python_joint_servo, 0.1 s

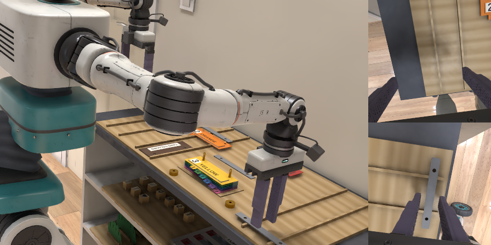R joints 65 97 -74 105 91 -81 -83, 329 -529 849, 0 1 -100, -100 -1 0, 35. L joints 101 45 -90 113 -80 94 -112, 410 179 953, 0 0 -100, 0 -100 0, 128. Torso joints 317. Base. Camera -401 -1131 1399, 58 73 -35, 80 -58 11
right.servo_j([1.135, 1.700, -1.289, 1.830, 1.590, -1.412, -1.440])
right.gripper.move(0.035)
left.servo_j([1.765, 0.794, -1.571, 1.965, -1.392, 1.644, -1.961])
left.gripper.move(0.128)
torso.move(0.317)
base.move(0.000, 0.000, 0.000)

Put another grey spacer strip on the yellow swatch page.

right.servo_j([1.129, 1.700, -1.293, 1.827, 1.581, -1.402, -1.443])
left.servo_j([1.765, 0.793, -1.572, 1.965, -1.392, 1.644, -1.961])
